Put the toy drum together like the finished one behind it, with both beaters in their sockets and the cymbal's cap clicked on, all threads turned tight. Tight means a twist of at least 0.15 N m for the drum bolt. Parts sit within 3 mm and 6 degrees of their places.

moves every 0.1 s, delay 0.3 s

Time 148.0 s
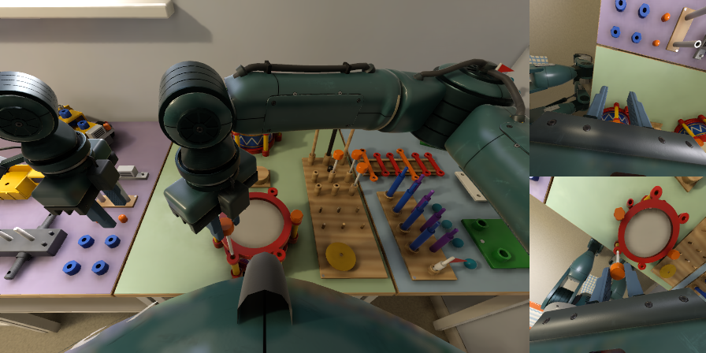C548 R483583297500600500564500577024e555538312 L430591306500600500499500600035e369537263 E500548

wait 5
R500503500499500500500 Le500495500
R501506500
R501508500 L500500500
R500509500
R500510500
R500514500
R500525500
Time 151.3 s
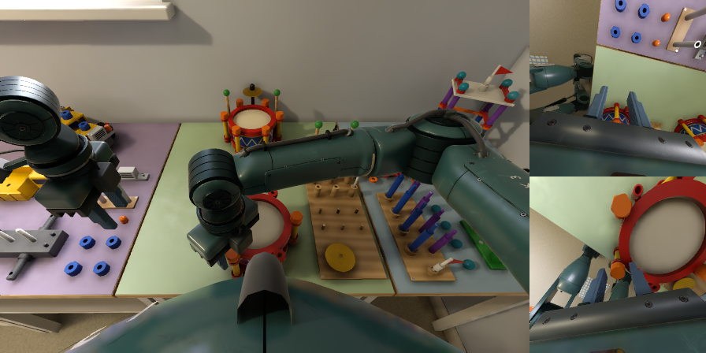C548 R483609297500600499564500577040e556553311 L430592306500600500499500600035e369537263 E500548

R540496529500491500500 L530501494499459500500
R540500529500491500500 L537505493499450499500
R538501527500491500500 L537508493500449499500
R537500527500492500500 L537509493500448499500
R537500527500492500500 L537509493499449499500e523503532
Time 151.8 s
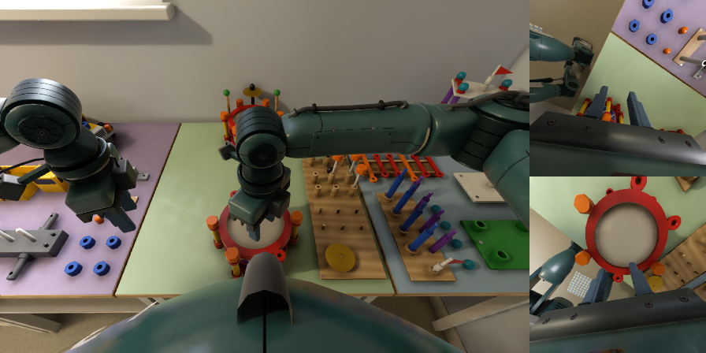C548 R499601308500600499554500584040e572546310 L439592305500600499459500591035e371537268 E500548

R538500528501491500500 L537510492499448500500
R539500529501491500500 L538510492500446500500
R540500529500491500500 L539510492500446499500
R539500528500491499500e520495488 L538510493500446499500
R539500529501491499500e517495489 L538510492499446499500
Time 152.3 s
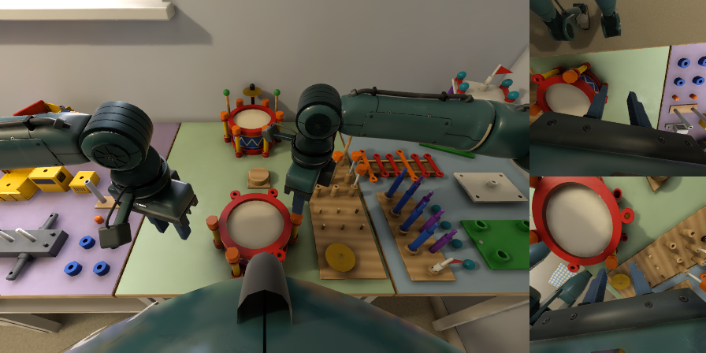C548 R520601323500600500539500592040e590545304 L459597301499600500402499519035e383539286 E500548

R540500530501491500500e516496489 L538511492499445499500
R541500530500490500500e514497490 L532512494500454499500
R541499530500490500500e512496491 L517510496500475500500
R540501529501491500500 L504506498500492500500
R538504528501491500500 L500502500
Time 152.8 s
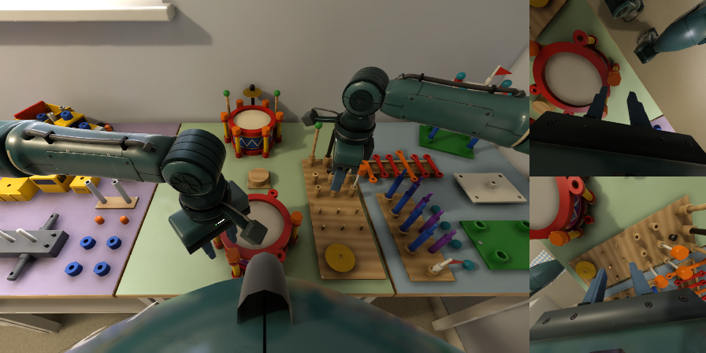C548 R542602339500600500523500597040e601543297 L479604297500600500431499428035e403546301 E500548

R531507522500493500500
R516507511500496500500
R504505503
hold
R500501500
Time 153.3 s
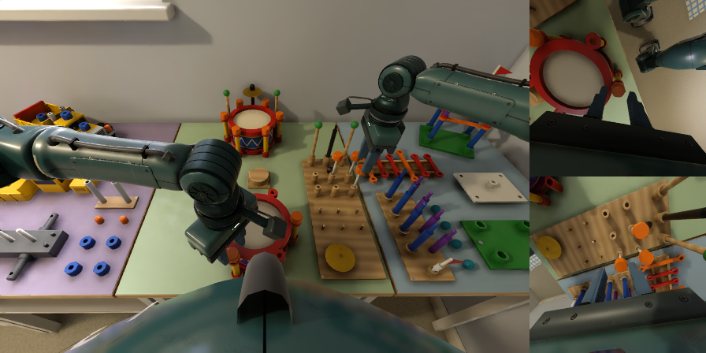C548 R561604353500600499509501600040e605543294 L482606296500600500441500419035e407549303 E500548

hold
hold
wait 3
R499506501499500500500 L500505500500494500500
R499512502498500500500 L500510499500488500500
R499514501498501500500 L499513499500486500500
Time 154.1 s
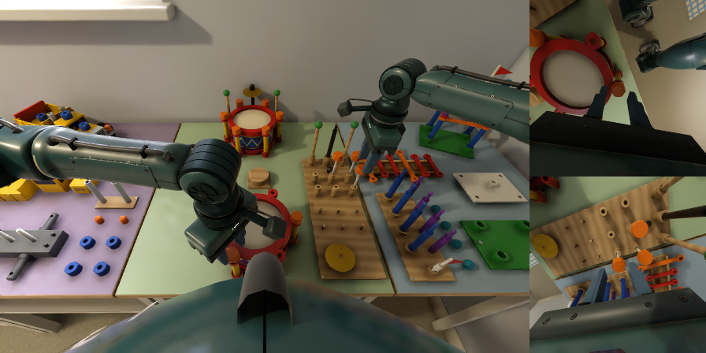C548 R561605353500600500508500600040e605543294 L482606296500600500441500419035e407549303 E500548

R499512500 L499512500499487500500
R500507500 L500507500500492500500
L500502500500497500500
hold
L500500500
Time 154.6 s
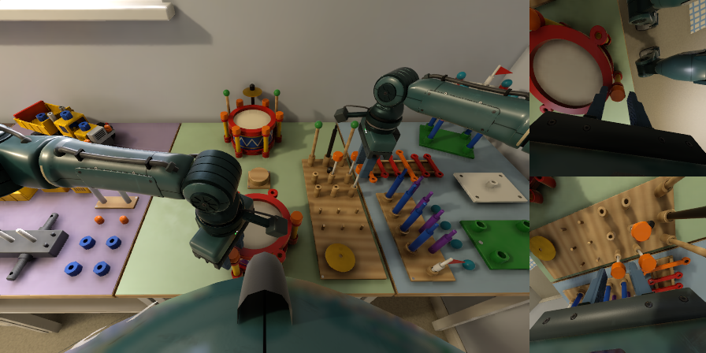C548 R560610354500600497509503600040e604546295 L482610296500600499457499410035e407552302 E500548

R500500500500500500476 L500500500500500500483
hold
hold
hold
hold
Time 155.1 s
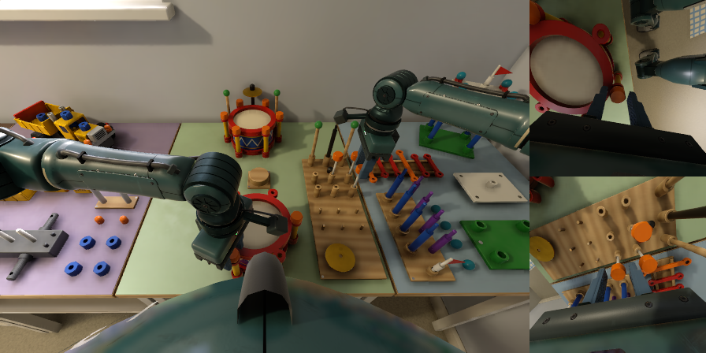C548 R560610354500600498509502600035e604546295 L482611296500600499460499408034e407553302 E500548

hold
L500500500500500500490
hold
R500498500
R500488500
R500477500
R500471500
R497472499500497500500e501486500
